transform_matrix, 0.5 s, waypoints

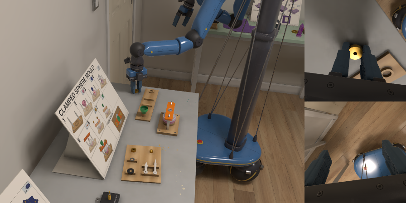R 442 -54 973, 28 13 -95, -20 -96 -19, 94. L 313 607 815, 0 0 -100, -50 -87 0, 23. Base. Camera -470 1726 1623, 44 -72 -54, -83 -55 6
right matrix: 0.939 -0.198 0.281 0.442 -0.241 -0.962 0.127 -0.054 0.245 -0.186 -0.951 0.973; gripper: 0.094
left matrix: 0.868 -0.496 -0.002 0.313 -0.496 -0.868 -0.003 0.607 0.000 0.003 -1.000 0.815; gripper: 0.023
base: 0.000 0.000 0.000

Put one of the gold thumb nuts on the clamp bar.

right matrix: 0.939 -0.198 0.281 0.442 -0.241 -0.962 0.127 -0.054 0.245 -0.187 -0.951 0.973
left matrix: 0.868 -0.496 -0.001 0.313 -0.496 -0.868 -0.003 0.607 0.000 0.003 -1.000 0.815; gripper: 0.018
